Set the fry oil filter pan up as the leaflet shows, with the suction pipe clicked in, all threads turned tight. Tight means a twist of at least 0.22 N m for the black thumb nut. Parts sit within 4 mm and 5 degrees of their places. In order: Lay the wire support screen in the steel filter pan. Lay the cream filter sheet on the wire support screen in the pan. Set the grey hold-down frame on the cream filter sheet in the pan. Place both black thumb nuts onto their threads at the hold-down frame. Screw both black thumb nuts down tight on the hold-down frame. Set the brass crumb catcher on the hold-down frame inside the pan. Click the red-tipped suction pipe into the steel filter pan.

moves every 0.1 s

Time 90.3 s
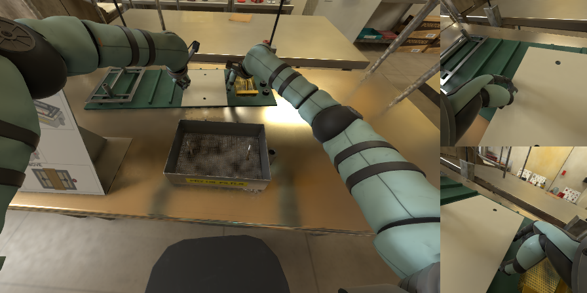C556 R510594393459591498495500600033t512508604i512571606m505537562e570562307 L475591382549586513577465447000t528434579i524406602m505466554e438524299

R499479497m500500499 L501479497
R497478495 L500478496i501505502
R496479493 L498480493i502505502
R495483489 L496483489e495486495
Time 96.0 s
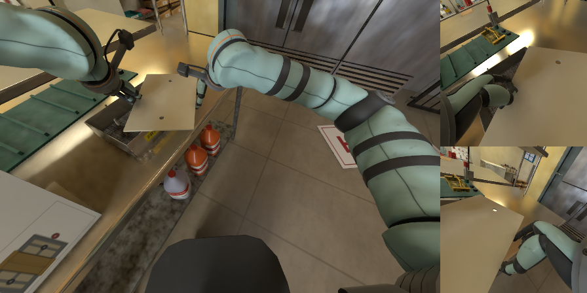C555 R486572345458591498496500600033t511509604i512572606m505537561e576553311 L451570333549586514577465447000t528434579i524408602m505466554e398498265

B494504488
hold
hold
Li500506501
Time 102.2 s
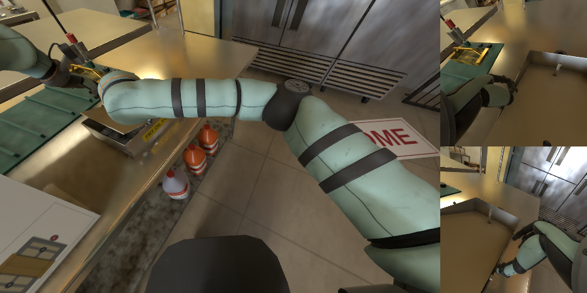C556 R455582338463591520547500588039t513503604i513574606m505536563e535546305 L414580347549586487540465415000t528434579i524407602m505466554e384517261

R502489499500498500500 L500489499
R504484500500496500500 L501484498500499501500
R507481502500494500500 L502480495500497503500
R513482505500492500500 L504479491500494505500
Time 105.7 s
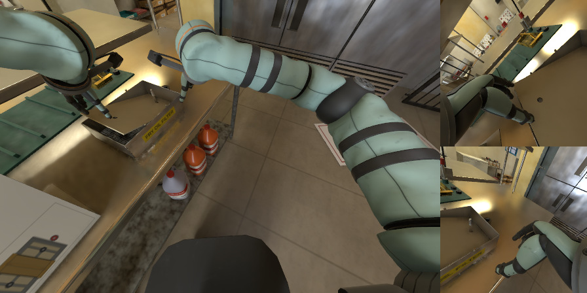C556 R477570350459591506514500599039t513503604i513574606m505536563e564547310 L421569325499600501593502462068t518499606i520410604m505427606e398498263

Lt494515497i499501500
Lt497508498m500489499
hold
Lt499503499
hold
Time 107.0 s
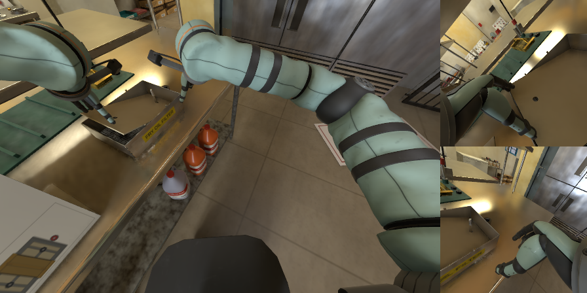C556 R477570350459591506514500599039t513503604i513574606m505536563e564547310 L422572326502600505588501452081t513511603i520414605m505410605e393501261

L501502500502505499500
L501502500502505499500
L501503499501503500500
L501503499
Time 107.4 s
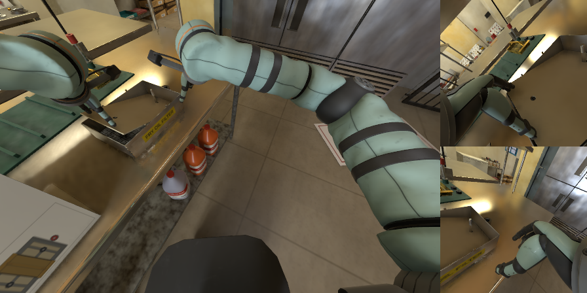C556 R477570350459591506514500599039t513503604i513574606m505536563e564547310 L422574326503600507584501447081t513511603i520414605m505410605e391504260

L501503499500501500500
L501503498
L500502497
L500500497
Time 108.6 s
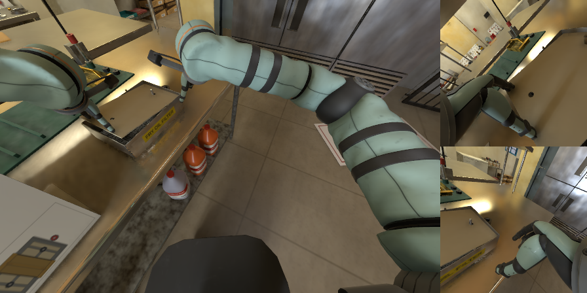C556 R477570350459591506514500599039t513503604i513574606m505536563e564547310 L420577324503600507584501446081t512510603i520414605m505411605e389505258

L500501497
L501501497t501500500
L501500498m501500500
L500500498t501501500
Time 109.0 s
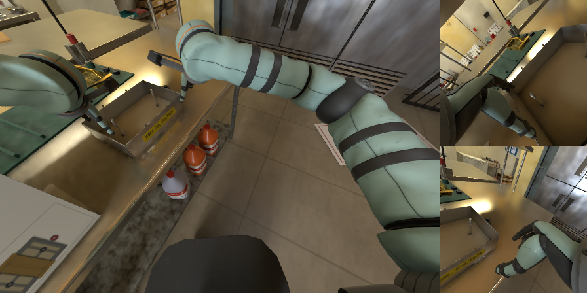C556 R477570350459591506514500599039t513503604i513574606m505536563e564547310 L419578323503600507584501446081t512510603i520414605m505411605e388506258

hold
hold
hold
L501495499
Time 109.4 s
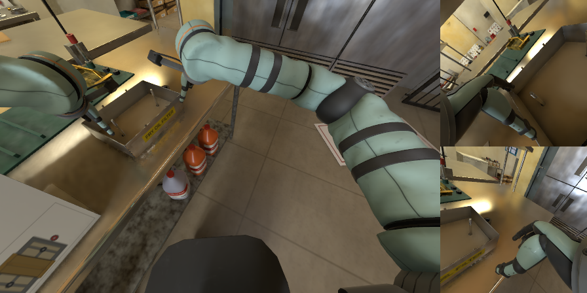C556 R477570350459591506514500599039t513503604i513574606m505536563e564547310 L419579323503600507584501446081t513511603i520414605m506411605e388506258

L501490499
L501485499
L501481499
L502479499
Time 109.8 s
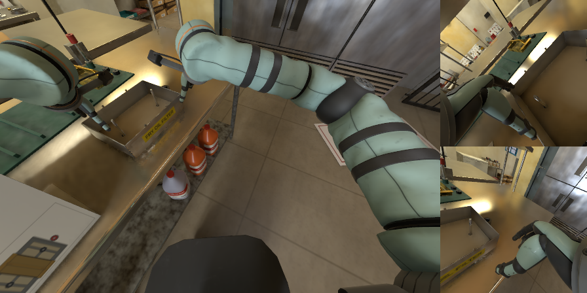C556 R477570350459591506514500599039t513503604i513574606m505536563e564547310 L419573323503600507584501446081t513511603i520414605m506411605e388505256

L501479499
L501483499
L501489499
L501494499
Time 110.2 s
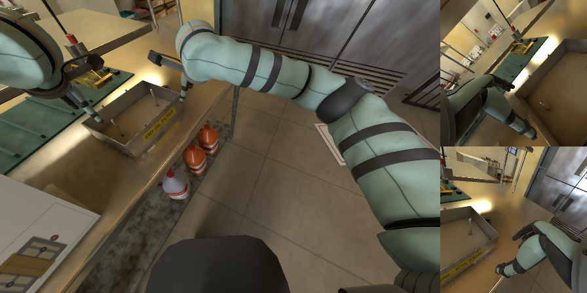C555 R477570350459591506514500599039t513503604i513574606m505536563e564547310 L419567323503600507584501446081t513511603i520414605m506411605e388503254

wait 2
Ri500501500
Rt500499500i501503500m500500503
Rt500495500i503508500m499504519
Rt500489500i505510500m499524537
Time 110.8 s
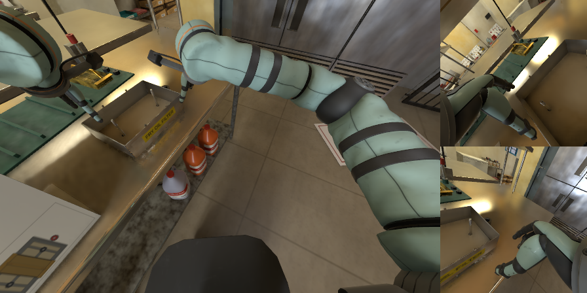C556 R477570350459591506514500599045t513501605i514579606m505537574e564547310 L419566323503600507584501446081t513511603i520414605m506411605e388503254

Rt500488499i505510499m500544537
Rt500491498i505507498m501545523
Ri503504499m501533507
Rm501517500
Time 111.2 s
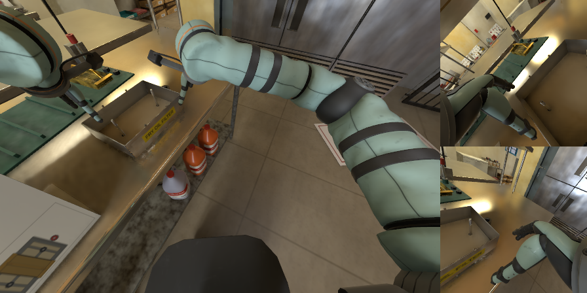C556 R477570350459591506514500599081t513490603i520587605m505585606e564547310 L419566323503600507584501446081t513511603i520414605m506411605e388503254

Rt500499500
hold
hold
hold
R500498499500499500500
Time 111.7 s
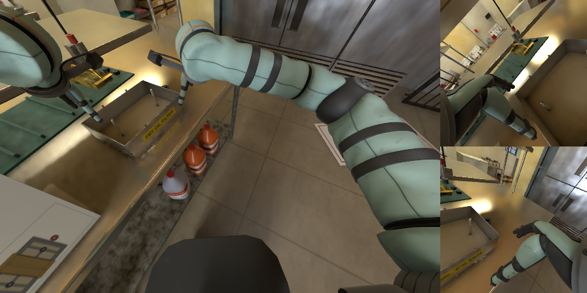C556 R477570350459591506514500599081t513489603i520589604m506590605e564547310 L419566323503600507584501446081t513511603i520414605m506411605e388503254

R498496499499496499500
R494492500497491498500
R489486502496485498500e493493500
R485479503496479500500e490490500
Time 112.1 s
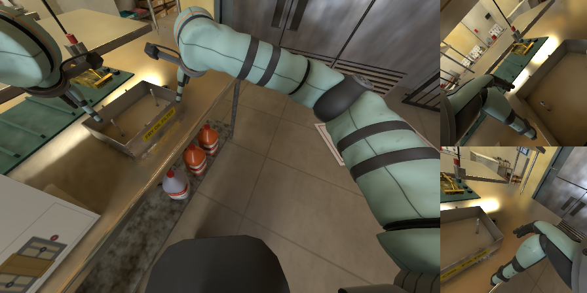C556 R474567350461592497500504600081t513490603i520589604m506590605e562545310 L419566323503600507584501446081t513511603i520414605m506411605e388503254

R482473504498475502500e489489500
R481467505501473505500e487488499
R481461506504473509500e487488499
R483458507508475511500e488488498
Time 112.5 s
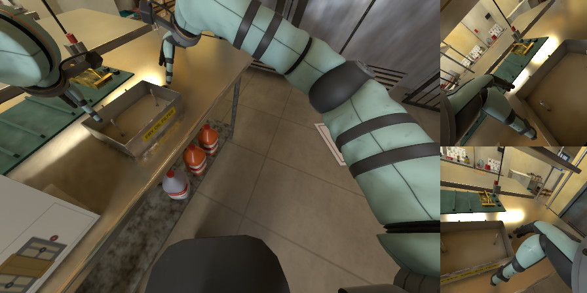C556 R466555352461590482465504594081t513490603i520589604m506590605e556539310 L419566323503600507584501446081t513511603i520414605m506411605e388503253

R487461508510479512500e488491499
R490465508510484511500e491492498
R494473506508489509500e493496498
R497482503506494506500e496497499
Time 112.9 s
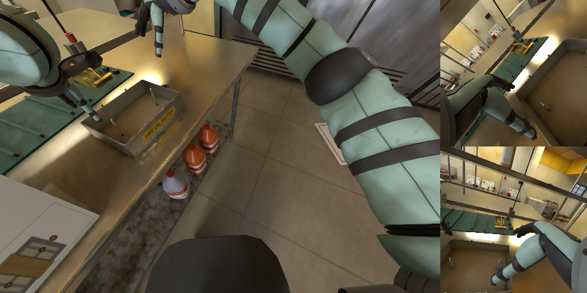C556 R460538356452586481439483578081t513490603i520589604m506590605e552535309 L419566322503600507584501446081t513511603i520414605m506411605e388503253

R500492501503498503500
hold
hold
hold
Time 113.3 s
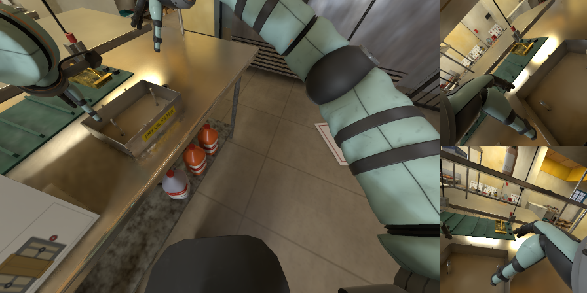C556 R459537356450585483438479576081t513490603i520589604m506590605e552534309 L419566322503600507584501446081t513511603i520414605m506411605e388503253

L502498500
R501498498 L504495509500501497500e506495505
L508490525501503492500e511490509
L513481543504506488500e517488514
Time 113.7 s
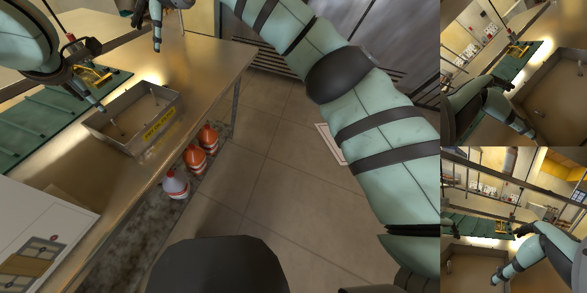C556 R459537356450585483438479576081t513490603i520589604m506590605e552534309 L422563331512599507582494443081t513511603i519414605m506411605e390501255

L516470558509509486500e521486517
L516458565515511487500e523487517
L513450560519512490500e522487514
L509454546518510494500e518491510
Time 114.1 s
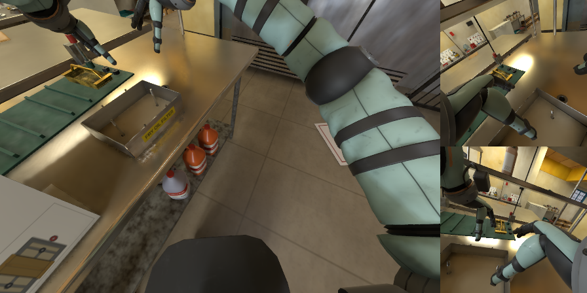C556 R459537356450585483438479576081t513490603i520589604m506590605e552534309 L428546358531592523570494429081t513511603i519414605m506411605e400495262

L506467527513506497500e512495507
L503485510507503499500
L501494502503501500500
hold
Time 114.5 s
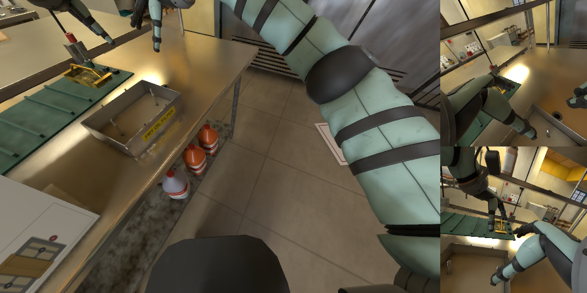C556 R459537356450585483438479576081t513490603i520589604m506590605e552534309 L429540363533590530567500426081t513511603i519414605m506411605e403493263

hold
B500500501
B501501509
B503504523
B505506538
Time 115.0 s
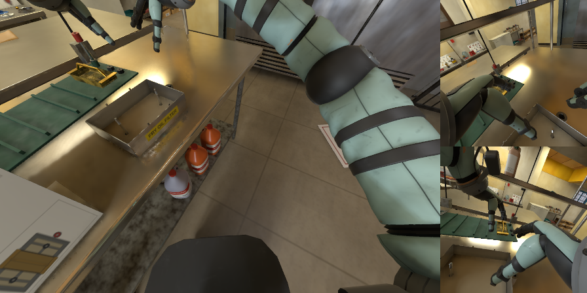C556 R459536356450585483438479576081t513490603i520589604m506590605e551534309 L428539363533590530567500426081t513511603i519414605m506411605e401493263

B507508551
B508510560
B508511565
B508511566
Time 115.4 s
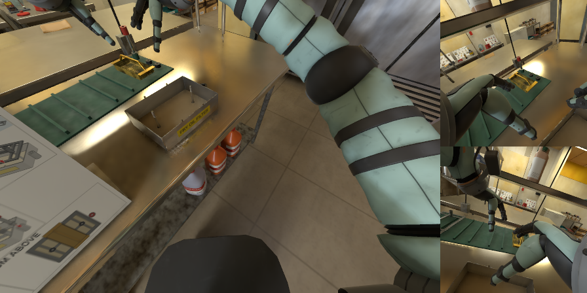C556 R459537356450585482438480576081t513490603i520589604m506590605e552534308 L429540363533590530567500426081t513511603i519414605m506411605e402493262

B508510563
B507509555
B505507543
B503504528
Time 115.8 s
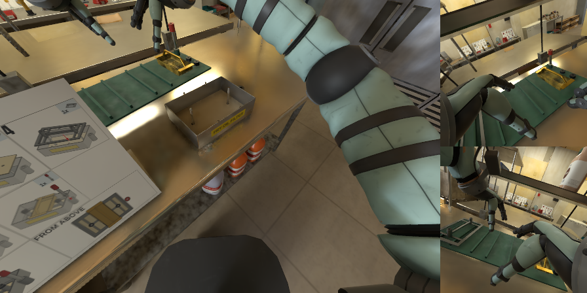C556 R459537356450585482438480576081t513490603i520589604m506590605e553534308 L429540363533590530567500426081t513511603i519414605m506411605e403493262

B502502513
B502501510
B504502521
B506504536
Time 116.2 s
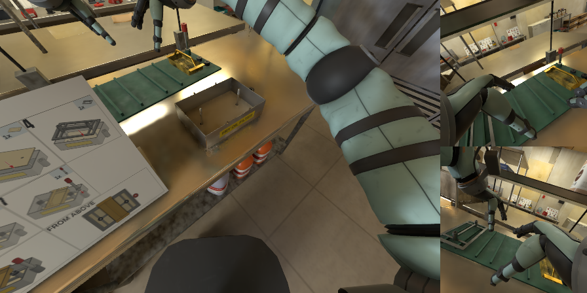C556 R459536356450585483438479576081t513490603i520589604m506590605e551534309 L429539363533590530567500426081t513511603i519414605m506411605e401493263

B509505549
B511506559
B512507565
B512507566
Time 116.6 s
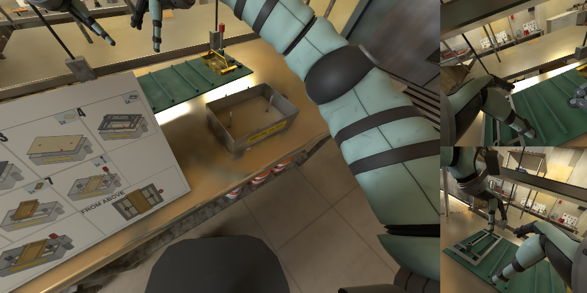C556 R459537356450585482438480576081t513490603i520589604m506590605e552534308 L429540363533590530567500426081t513511603i519414605m506411605e403493262

B511507564
B510506555
B508504544
B505503530
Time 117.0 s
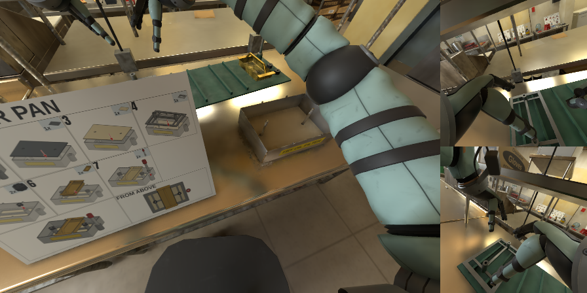C556 R459537356450585483438480576081t513490603i520589604m506590605e553534308 L429540363533590530567500426081t513511603i519414605m506411605e403493262

B502502514
hold
hold
hold
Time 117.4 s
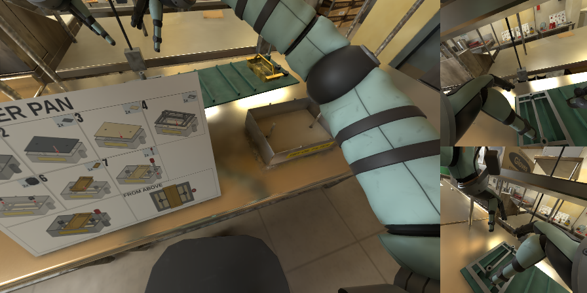C556 R459537356450585483438479576081t513490603i520589604m506590605e553534309 L429539363533590530567500426081t513511603i519414605m506411605e403493263

hold
hold
hold
hold
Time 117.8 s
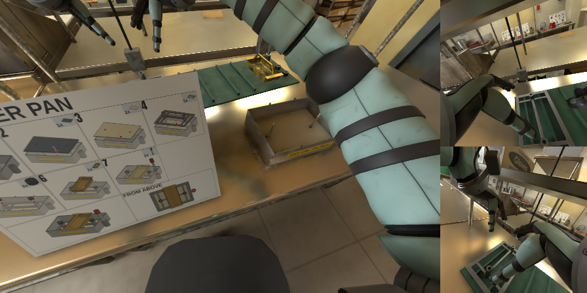C556 R459537356450585482438479576081t513490603i520589604m506590605e552534309 L429540363533590530567500426081t513511603i519414605m506411605e403493262

hold
R499503499t500509501i500496501m500494500 L500502501t500496501i501503500m500505500
R495509500t500514501i500490501m500489500 L498507505t500490501i501508500m500511500e499509510
R490516501t500515501i500487501m500487501 L496513510501499499500t500489501i500509499m500513500e496516514
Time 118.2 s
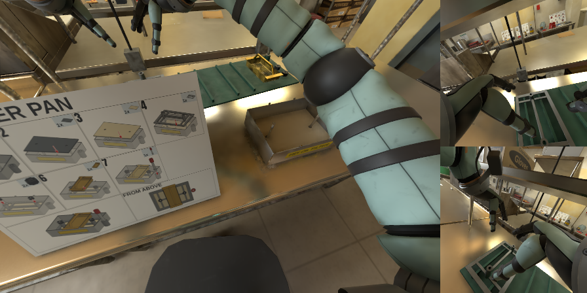C556 R458539356450585483438479576075t513497604i520584606m506585605e551535309 L428541365533590530567500426077t513507604i520418607m506416605e402495264

R485523502t500512500i500489500m500487500 L494518515501498498500t500487500m500513500e495520517
R483526503t500512500i500490500m500488500 L493521517501498498500t500488500i500507499m500512500e499519519
R483526502500501500500t500512500i500489500m500488500 L493522516501498498500t500488500i500511500m500512500
R483527502t500506500i500489500m500489500 L494522516501498499500
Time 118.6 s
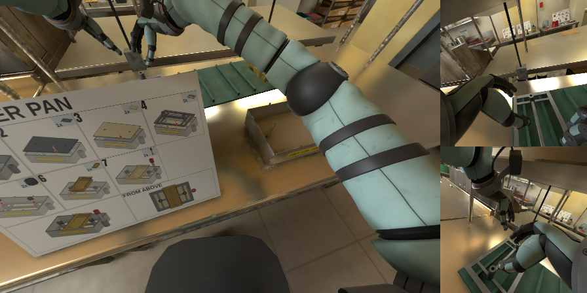C556 R450550358450585482439480576045t513512605i520570606m506569605e545541308 L425551372535588531569498428049t513492604i520429605m506431605e401502270

R483527502t500504500i500496500m500495500 L494522517502498499500t500498500i500501500m500499500
R484528501t500499500i500498500 L494523516502498498500t500499500i500501500m500501500
R485527501501501501500t500501500 L494523514501498499500t500497500i500505500m500504500
R489526501i500497500m500498500 L496523511501498499500t500496500i500505500m500505500
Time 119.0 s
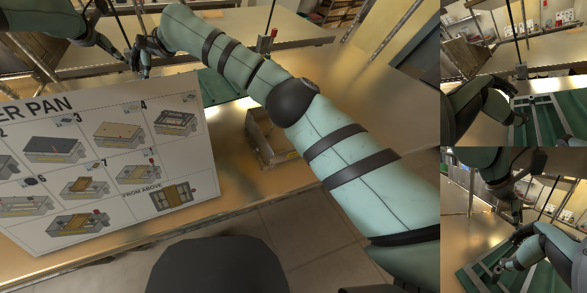C556 R442563359450585483439479577037t513515605i520564606m505564605e537547306 L422562380536587533571497430041t513488604i520434605m506435605e403508277

R494525500i500498500m500499500 L498522507t500495500i500504500
R498522498t500501500m500499500 L500521502t500499500i500501500
R501519498t500502500i500498500m500499500 L501519499t500499500e498515507
R502514498 L501514498
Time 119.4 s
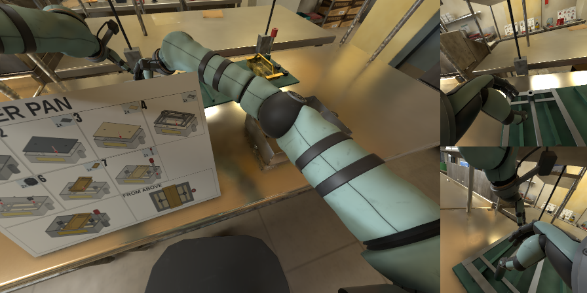C556 R440574360449585483439479577034t513516605i520562606m505563605e535553305 L421572382536587534572497431035t513485605i520438605m506438605e403514280

R502509498i500499500 L501509498t500499500i500501500
R501503498 Lt500498500
hold
R502498497
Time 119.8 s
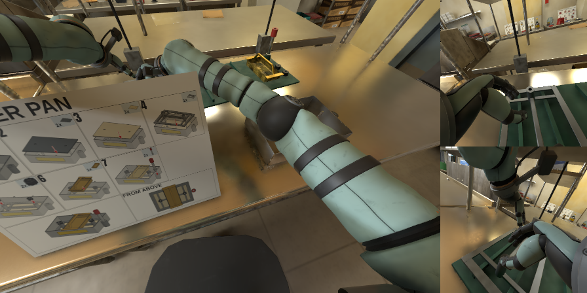C556 R440577360449585483439479577032t513517605i520561606m505562605e535554304 L421575382536587534572498431033t513483605i520439605m506438605e402515281

hold
L501499499
R502499498
R501503498
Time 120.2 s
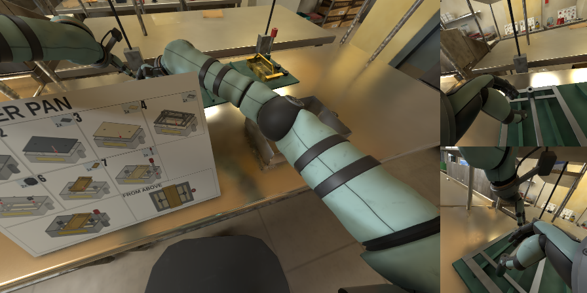C556 R440578360449585483439479577032t513517605i520561606m505562605e535554304 L421575382536587534572498431032t513483605i520439605m506438605e402515281

R501508498
R502510498
R502510498
R502509498
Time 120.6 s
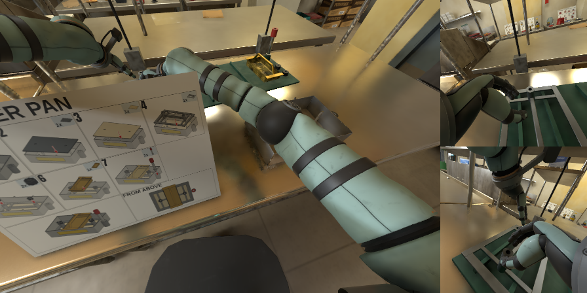C556 R440582360449585483439479577032t513517605i520561606m505562605e535557304 L421575382536587534572498431032t513483605i520439605m506438605e402515281

R502507498t500503500i500496500m500497500
R502504498t500505500i500494500m500495500
R502502498t500505500i500494500m500495500
R502501498t500505500i500493500m500495500
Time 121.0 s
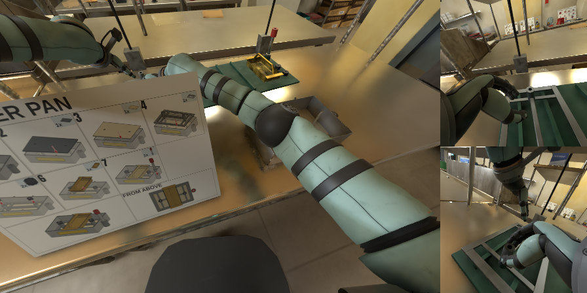C556 R440585360449585483439479577024t513521605i520556606m505558605e535559304 L421575382536587534572498431032t513483605i520439605m506438605e402515281

Rt500505500i500493500m500495500
R501499497t500505500i500495500m500495500
R501500497t500499500i500499499m500495500
Rm500495500
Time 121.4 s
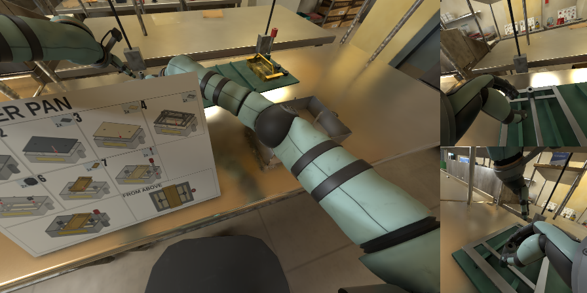C556 R440586360449585483440479577017t513523605i521553606m505553605e534559304 L421575382536587534572498431032t513483605i520439605m506438605e402515281

R502500498t500508498i499492498m500498499
Rt501519495i498487497m500494497
Rt502527490i497483495m499489494
Rt503528489i496483494m499488494
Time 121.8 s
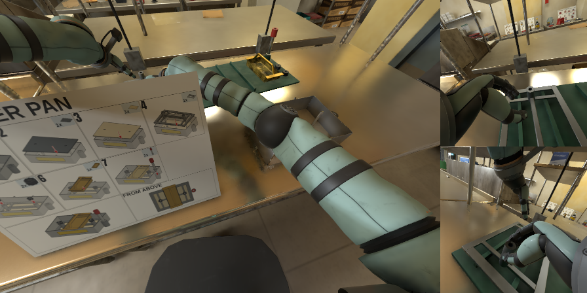C556 R440586360449585483439479577014t513525605i521552606m505551605e534559304 L421575382536587534572498431032t513483605i520439605m506438605e402515281

Ri496482493
hold
R502498497
R503497495
R505496491500500500500 L503498499
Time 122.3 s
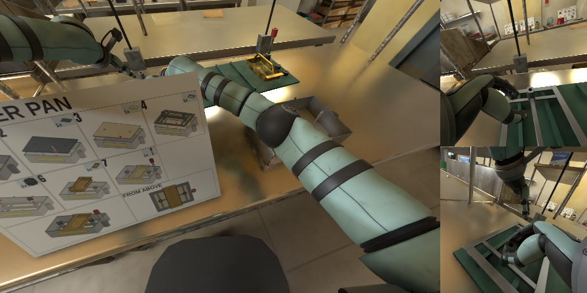C556 R440586359450585483439479577013t512526604i521552606m505551605e536559304 L421575382536587534572497431032t513483605i520439605m506438605e403515281

R506495488e513499504 L505497499
R508495484 L506497499
R509496481 L507498499
R509496481 L507498499
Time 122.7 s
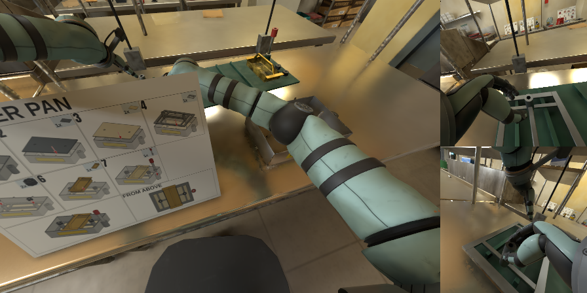C556 R443586352450585484440479577013t512526604i520552606m505551605e544560306 L423575382536587534572498431032t513483605i520439605m506438605e404515281

R509496482 L508498500
R508497484 L509500501
R507497486 L510502501
R505497490 L509502501
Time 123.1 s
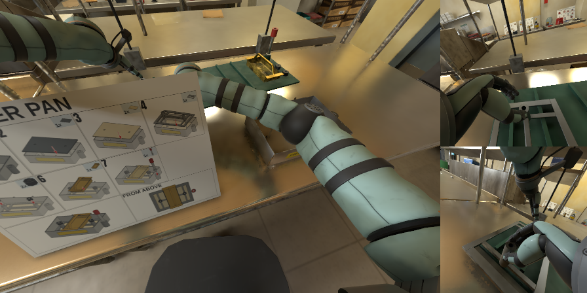C556 R446586347450585483440479577013t512525605i520552606m505551605e550561307 L427576384536587534572498431032t513483605i520439605m506438605e406515283

R503497494 L508502500
R502497496
L502499498
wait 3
Ri496481492m500489495
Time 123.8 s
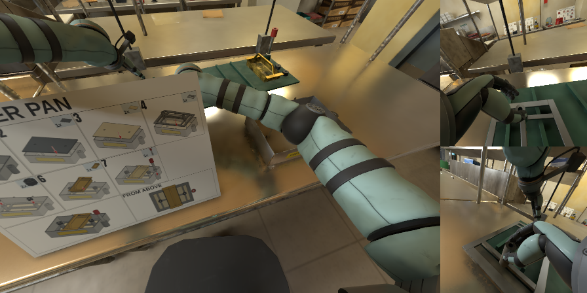C556 R446586346450585483439479577013t512525605i520552606m505551605e551562307 L428577384536587534572498431032t513483605i520439605m506438605e407516284

R502496498
R502495497 L501497497
hold
Rt503520493i502484494m500493497
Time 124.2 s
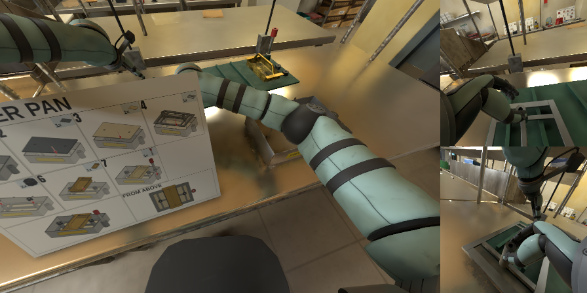C556 R446586346450585483439479577014t512525605i516552606m505551605e551561307 L428577384536587534572498431032t513483605i520439605m506438605e407516284

hold
hold
Rt502524491i497483493m499492497 L502503498
Rt503527489i495482493m499491496 L502508498
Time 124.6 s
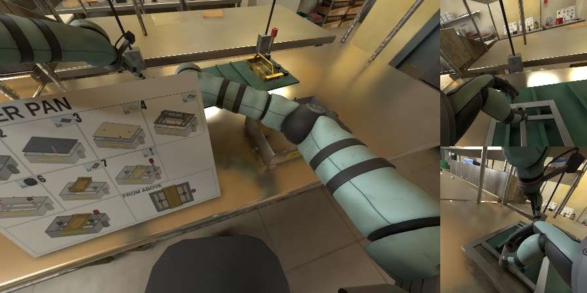C556 R446586346450585483439479577014t513525605i522551606m505550605e551561307 L428578384536587534572497431032t513483605i520439605m506438605e407516284

Rt503528488 L502510498
L502510499
Ri498481492 L502509499
L501507498501499500500t500497500i500503500m500502500
